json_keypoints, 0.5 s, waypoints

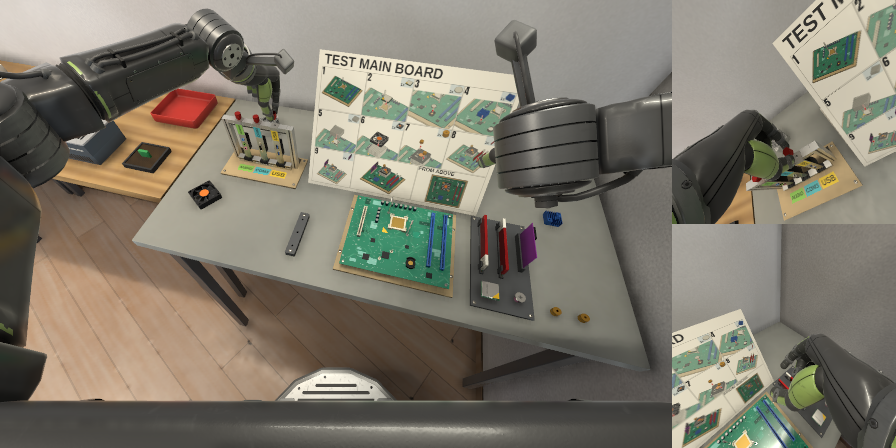R 420 -246 273, 56 9 -82, 23 -97 5, 19, tips 15 23 125, 15 70 125, 6 44 74, -10 40 66, -21 39 60. L 676 144 167, 0 1 -100, -97 25 0, 1, tips 15 -36 124, 16 -60 125, 7 -45 63, -10 -42 56, -22 -41 51. Base. Head 0 56. Camera 95 0 584, 56 0 -83, 0 -100 0
{"right": {"points": [353.2, -256.4, 371.8, 415.7, -226.9, 271.8, 424.7, -264.5, 273.9], "thumb": [14.6, 23.3, 124.7], "index": [15.4, 70.3, 125.3], "middle": [5.9, 43.5, 74.2], "ring": [-9.6, 39.9, 66.0], "little": [-21.5, 38.8, 59.7]}, "left": {"points": [675.4, 143.2, 287.1, 665.3, 146.9, 167.1, 686.0, 141.5, 167.1], "thumb": [15.0, -36.1, 124.1], "index": [15.6, -59.8, 124.8], "middle": [6.8, -45.1, 63.1], "ring": [-9.9, -42.2, 56.2], "little": [-21.7, -41.2, 51.0]}, "base": [0.0, 0.0, 0.000], "head": [0.000, 0.979]}

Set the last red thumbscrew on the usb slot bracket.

{"right": {"points": [353.1, -256.7, 371.8, 415.6, -227.1, 271.8, 424.7, -264.6, 273.9], "thumb": [15.0, 22.9, 124.8], "index": [14.4, 69.8, 125.3], "middle": [5.7, 43.8, 73.4], "ring": [-9.7, 39.8, 66.0], "little": [-21.0, 38.9, 59.2]}, "left": {"points": [673.8, 143.2, 277.9, 664.2, 145.7, 157.9, 683.6, 140.7, 157.9], "thumb": [16.0, -46.2, 121.0], "index": [16.8, -50.7, 121.7], "middle": [6.8, -44.6, 63.3], "ring": [-10.2, -41.6, 56.5], "little": [-21.2, -40.8, 51.3]}}
